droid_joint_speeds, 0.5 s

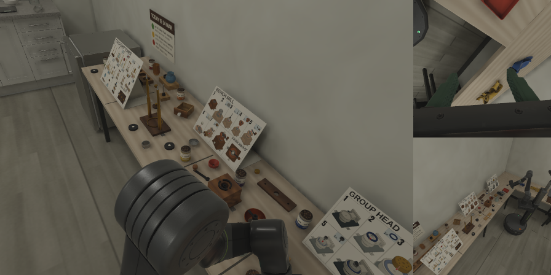R joints 13 25 113 -40 64 -6, 334 -249 272, -35 -51 -79, 37 -85 38, 74. Torso joints 530. Base. Camera 59 -141 982, 68 37 -64, 52 -85 7

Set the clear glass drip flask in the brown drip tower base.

[-0.14, -0.02, -0.04, 0.46, -0.47, 0.05, 0.33, 0.000, 0.000, 0.000, 0.000]
